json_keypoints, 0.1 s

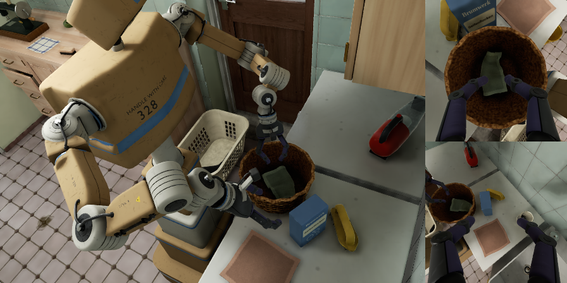R 530 -191 412, 39 47 -79, 77 -64 0, 78, tips 0 -48 146, 0 47 147. L 422 107 192, 23 -32 -92, -81 -59 0, 29, tips 0 24 146, 0 -22 147. Camera 727 -561 1139, -43 52 -74, 87 46 -18
{"right": {"points": [482.2, -248.0, 506.6, 491.9, -159.6, 412.3, 567.2, -222.7, 412.1], "thumb": [0.0, -47.6, 145.9], "index": [0.0, 47.3, 146.8]}, "left": {"points": [394.9, 144.7, 302.3, 402.1, 92.3, 191.8, 441.9, 121.4, 191.6], "thumb": [0.0, 23.6, 146.4], "index": [0.0, -22.3, 146.7]}}

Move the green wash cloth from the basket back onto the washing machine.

{"right": {"points": [482.2, -248.1, 506.9, 492.0, -159.9, 412.5, 567.1, -222.8, 412.3], "thumb": [0.0, -47.5, 145.9], "index": [0.0, 47.1, 146.9]}, "left": {"points": [386.8, 148.1, 262.8, 397.3, 101.3, 150.1, 432.5, 136.0, 149.8], "thumb": [0.0, 23.8, 146.5], "index": [0.0, -22.5, 146.7]}}
